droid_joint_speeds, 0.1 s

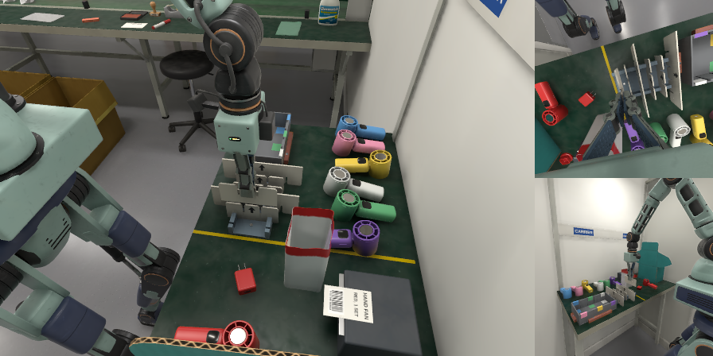R joints -30 28 -20 119 16 35 -1, 440 94 931, 1 0 -100, -1 100 0, 2. Torso joints 398. Base. Camera 555 -301 1362, -14 70 -71, 98 18 -1

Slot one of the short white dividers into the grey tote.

[-0.42, 0.02, 0.05, -0.10, -0.02, 0.01, 0.49, 1.00, 0.001, 0.000, 0.000, 0.00]
